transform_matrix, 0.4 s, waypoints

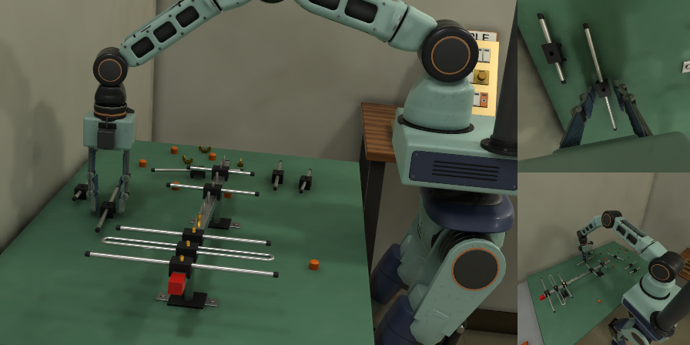R 672 56 33, 1 0 -100, -100 -10 -1, 42. Base. Camera 275 1578 658, 6 -94 -33, -99 -9 8
matrix: 0.095 -0.995 0.008 0.672 -0.995 -0.096 -0.005 0.056 0.006 -0.008 -1.000 0.033; gripper: 0.042
base: 0.000 0.000 0.000

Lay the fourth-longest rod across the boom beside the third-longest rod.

matrix: 0.095 -0.995 0.009 0.671 -0.995 -0.095 -0.005 0.056 0.006 -0.008 -1.000 0.033; gripper: 0.003
